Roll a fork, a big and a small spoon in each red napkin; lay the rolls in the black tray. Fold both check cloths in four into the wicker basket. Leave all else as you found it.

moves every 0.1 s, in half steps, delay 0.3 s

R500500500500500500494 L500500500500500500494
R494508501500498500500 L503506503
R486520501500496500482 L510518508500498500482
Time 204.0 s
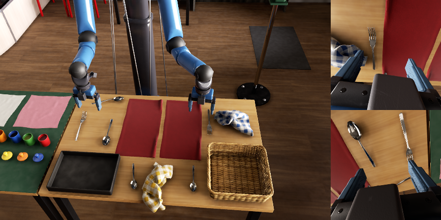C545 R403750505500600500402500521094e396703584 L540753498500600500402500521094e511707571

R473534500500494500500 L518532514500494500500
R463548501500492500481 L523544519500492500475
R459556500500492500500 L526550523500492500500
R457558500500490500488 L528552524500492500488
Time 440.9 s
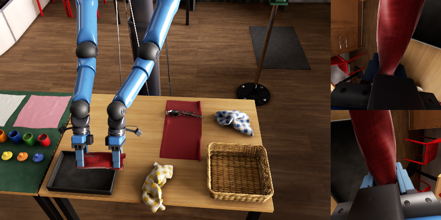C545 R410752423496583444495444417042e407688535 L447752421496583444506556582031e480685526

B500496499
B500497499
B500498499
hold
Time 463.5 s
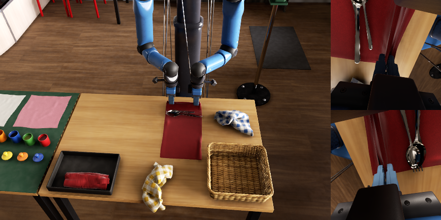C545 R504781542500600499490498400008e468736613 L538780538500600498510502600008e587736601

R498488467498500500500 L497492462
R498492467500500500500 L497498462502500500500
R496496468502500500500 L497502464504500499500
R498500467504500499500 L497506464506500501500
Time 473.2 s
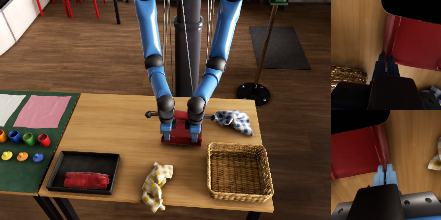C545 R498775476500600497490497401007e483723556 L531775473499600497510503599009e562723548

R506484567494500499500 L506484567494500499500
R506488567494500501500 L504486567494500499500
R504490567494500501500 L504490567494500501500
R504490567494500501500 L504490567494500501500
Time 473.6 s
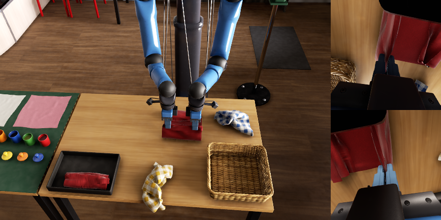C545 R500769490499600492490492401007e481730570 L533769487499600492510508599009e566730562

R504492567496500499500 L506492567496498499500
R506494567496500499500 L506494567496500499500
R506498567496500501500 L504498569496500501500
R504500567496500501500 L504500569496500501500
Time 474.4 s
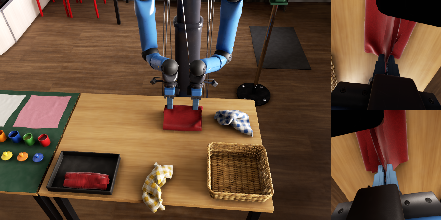C545 R502766520498599483490483402007e475737599 L535766517498599483509517598009e578737589

R504516567504500499500 L504514567502500500500
R504520567506500499500 L506518567506500499500
R504522569508500498500 L506524568510500500500
R506524567510500500500 L504526567512500499500
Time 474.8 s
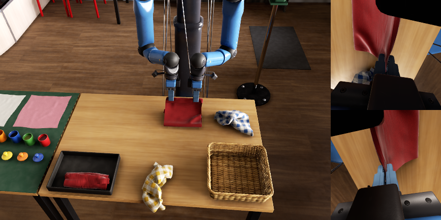C545 R504767535498598482491482402007e469736611 L537767532498598482509518598009e587736600

R505528565514500499500 L503528565512500499500
R505530565516500498500 L505530565514500499500
R503530557516500498500 L505530556516500500500
R503526547516500498500 L503526547516500500500
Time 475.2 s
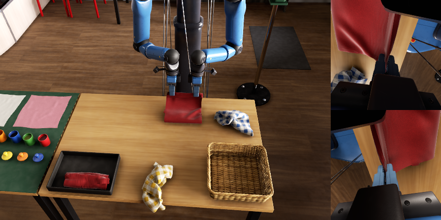C545 R506773552498599489491489401007e459734621 L538773549499599489509511599009e598734608

R502520533512500499500 L502520533512500499500
R501514520508500500500 L501514522508500500500
R501506512 L501506512506502501500
R501500504502500500500
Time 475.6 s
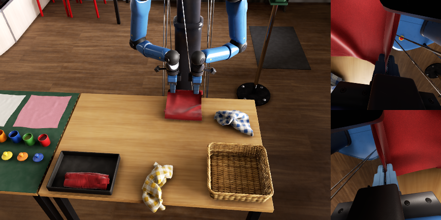C545 R507778563500600499490499400007e456733624 L539779560500600499509501600009e602733609

L500500500500500500500
hold
R500500500
hold
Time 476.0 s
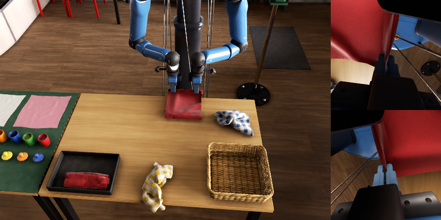C545 R507780566500600503490503401007e455733624 L540780563500600503510497599009e602733609

hold
R500502500
hold
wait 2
R499502504502500500500 L500500502502500500500
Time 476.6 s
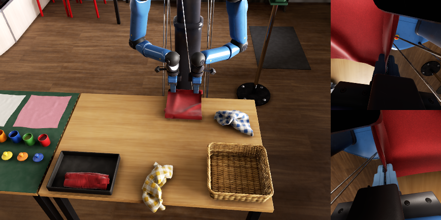C545 R507780566500600503490503401007e455733624 L540781563500600503510497599009e602732610

R500504508506500499500 L501502506506500499500
R501506512510500500500 L501504512510500500500
R502508516512500499500 L499506515512500499500
R502508516512500499500 L501506514512500499500
R501506514510500500500 L501506512510500500500
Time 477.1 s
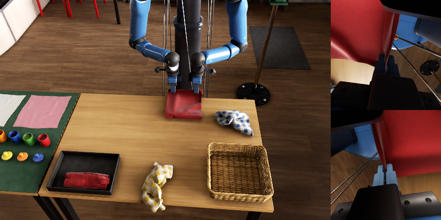C545 R507781567501600506490506401006e456733624 L540781564501600506510494599009e602733609

R500504510506500501500 L500504508506500499500
R499504506504500499500 L501502506504500499500
hold
L500500500502500500500
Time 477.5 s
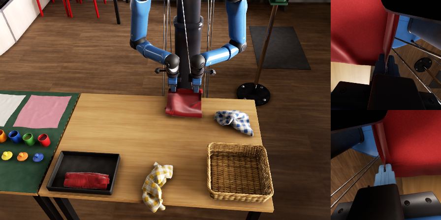C545 R507783570501599514490514401003e457733624 L540782567501599514510486599009e601733609

hold
hold
hold
R500500500500500502525 L500500500500500500520
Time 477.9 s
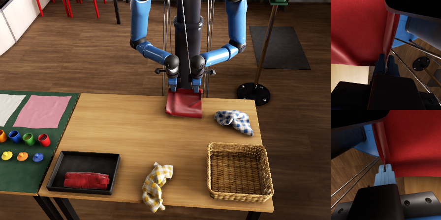C545 R507783571502599516491516402003e457733624 L540783567502599516510484598009e600733609

hold
hold
hold
hold
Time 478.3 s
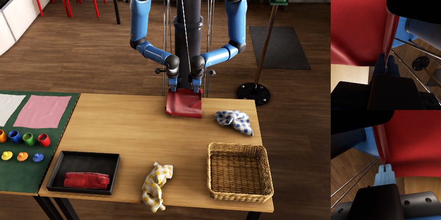C545 R507783571501599516490516402005e457733623 L540783567502599516510484598009e600733609

hold
R500496500 L500496500498500500500
R500480498498500499500 L500482498496500501500
R501466496494500499500 L501466496494500501500
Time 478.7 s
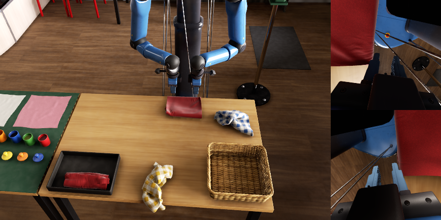C545 R507783571501599516490516402028e457733623 L540783567502599516510484598029e600733609

R501460496492500502503 L501458496492500500500
R499462496492500502500 L499462496494500499500
R499476496 L499478496496500501500
L500492498
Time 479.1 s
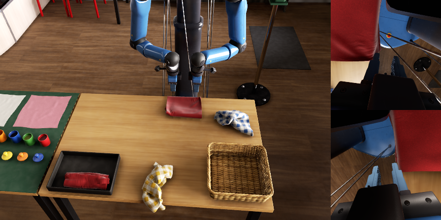C545 R507778570501599513490513401028e457733624 L540777567501599513510487599029e600733609

hold
hold
hold
hold
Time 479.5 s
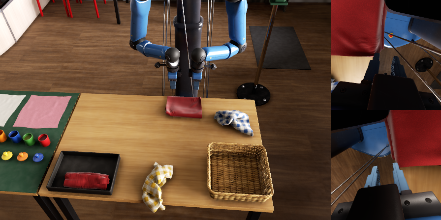C545 R507774570500599510490510401031e456733623 L540773566501600510510490599029e601733609

hold
hold
hold
R498492484496500499505 L500492484496500499508
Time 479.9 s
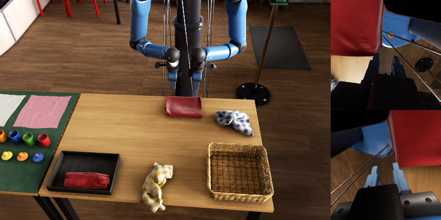C545 R507774570500599510490510401031e456733623 L540773566501600510510490599029e601733609

R495484464492500500518 L501484461492500500521
R491482445490500500500 L500480440488500501500
R489482429488500501531 L500482424488500501532
R490490422490500502500 L500492416492500500500
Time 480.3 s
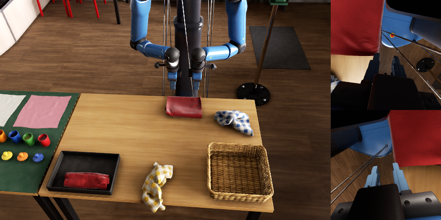C545 R507772566501600507490507401031e458734622 L540772562501600507510493599031e598734608

R490502422494500501527 L500504414496500499515
R491508422 L500508414
R492510424500500500508 L501510418498500500508
R492508432 L499508428
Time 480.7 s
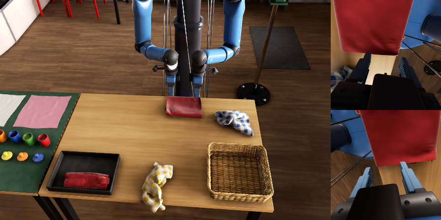C545 R504770549500600500490500400074e466736615 L540770544500600501510499600075e588736602

R493506444498500500504 L498506441500500500504
R495506460 L500506457
R498504476 L499504471
R499500488 L499500486
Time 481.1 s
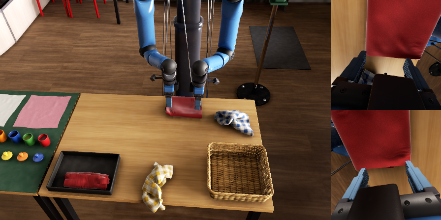C545 R502772534500600501490501400086e473737605 L539772528500600501510499600087e580737592

hold
hold
L500500502
hold
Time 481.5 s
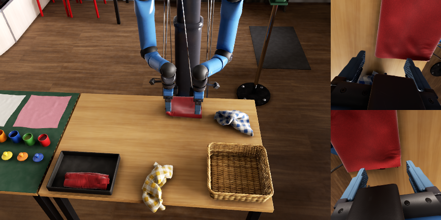C545 R501773530500600500490500400086e474737602 L539772524500600501510499600087e578737589

hold
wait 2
R500508500 L499508502
R502518500 L499518502500500500497
R501526498 L500526502
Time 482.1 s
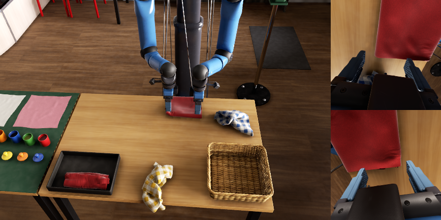C545 R501773531500600500490500400086e474737602 L539772524500600500510500600087e578737589

R501532498500500500503 L500532502
R501536498 L500536500498500500497
R501536498 L500536500498500500497
R501530498 L500532502
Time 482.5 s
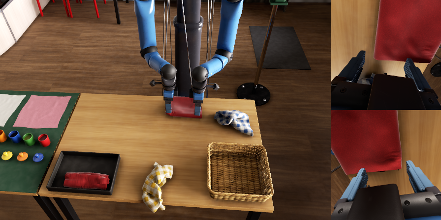C545 R501777530500600500490500400086e473737603 L539776524500600501510499600085e579737590

R501524498 L500526502
R501518498 L500518502
R500512498 L500512500
R500506500
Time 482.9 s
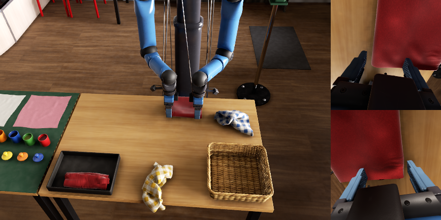C545 R502785530500600500490500400089e473737603 L539785524500600500510500600081e580737592

hold
hold
hold
hold
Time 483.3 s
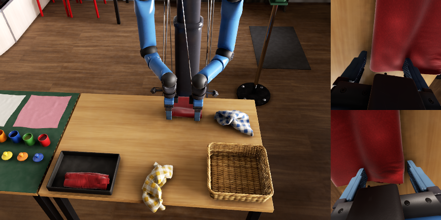C545 R502787529500600500490500400089e473737603 L539787524500600500510500600081e580737592

hold
L500498498
hold
hold
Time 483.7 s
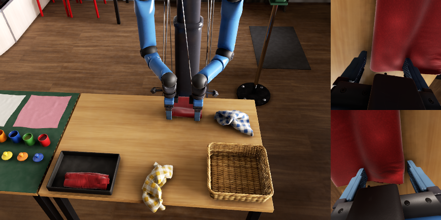C545 R502787529500600500490500400089e473737603 L539787524500600500510500600081e580737592

hold
hold
R500500500500500500494 L500500500500500500494
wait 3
L500500502500500500494
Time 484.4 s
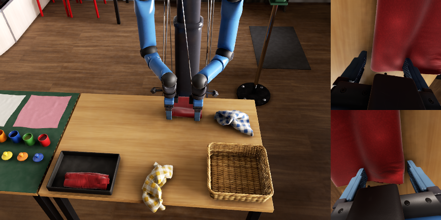C545 R502787529500600500490500400089e473737603 L539787524500600500510500600081e580737592

R500500500500500500494
L500500500500500500494
R500500500500500500494
L500498500500500500494
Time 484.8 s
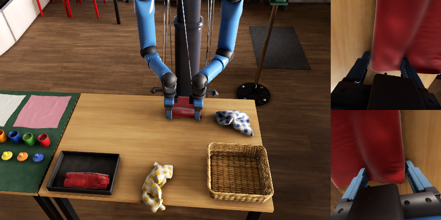C545 R502787529500600500490500400078e473737603 L539787524500600500510500600069e580737592

R500500500500500500494
L500500500500500500494
R500500500500500500494
L500500500500500500494
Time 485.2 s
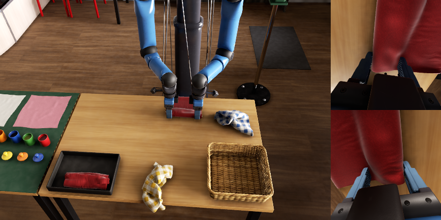C545 R502787529500600500490500400066e473737603 L539787524500600500510500600057e580737592

R500500500500500500494
L500500500500500500494
R500500500500500500494
L500500500500500500494
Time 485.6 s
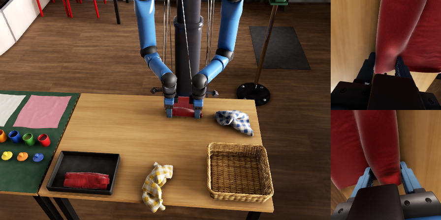C545 R502787529500600501490500400054e473737603 L539787524500600500510500600045e580737592

R500500500500500500494
L500500500500500500494
R500500500498500500494
L500500500500500500494
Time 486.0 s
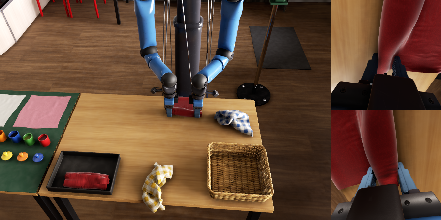C545 R502787529500600501490501400042e473737603 L539787524500600500510500600033e580737592

R500500500500500500494
L500500500500500500494
R500500498500500500494
L500500500500500500494
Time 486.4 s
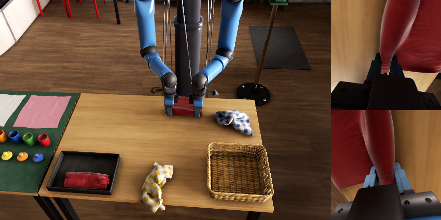C545 R502787529499600500490500400031e473737604 L539787524500600500510500600022e580737592

R500500500500500500494
L500502500500500500496
hold
R500500502500498500494 L500502498500498500496
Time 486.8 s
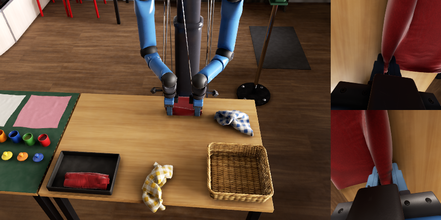C545 R502787529500600500490500401025e473737603 L539787524500600500510500600013e580737592

hold
R502502501502498500494
hold
hold
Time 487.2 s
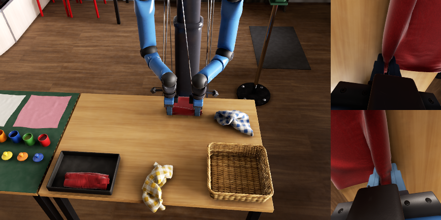C545 R502787529499600499490499401023e473737603 L539787524500600500510500599013e580737592

L500502498498498500504
hold
L500502498500498500500
hold
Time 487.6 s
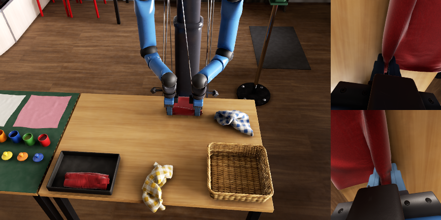C545 R502787529500600500489500401023e473737603 L539786524500600500510500599012e580737592

hold
hold
R501498504 L500500498
R501490504e499488502 L500490498e500488500
R500474502e499472502 L500474498e500472500
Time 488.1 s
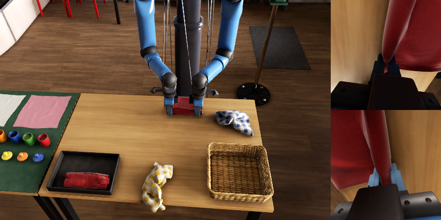C545 R502787529500600500489500401023e473737603 L539786524500600500510500599012e580737592

R500458502e500460500 L500460498e500460500
R501448504e500458500 L500448498e500458498
R501448504e500458500 L500448498e500458498
R500454502e500460500 L500454498498498500504e500460498
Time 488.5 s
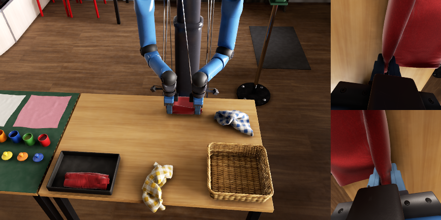C545 R502783529500600500490500401023e473734603 L539782524500600501510499599012e580734592

R500460502e499460502 L499460496e500460500
R500462502e499460502 L500460498e500460498
R500462502e499460502 L500460498500498500504e500460498
R500462502500498500504e499460502 L500462498e500460498
